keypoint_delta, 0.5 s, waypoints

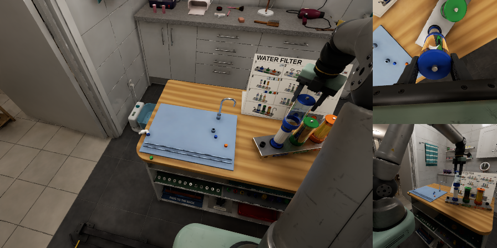R 403 431 456, 0 100 0, 73 0 -68, 56. Base. Camera 713, 0 77 64, 100 0 0

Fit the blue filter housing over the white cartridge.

R500576502507499495494499507 B500500500
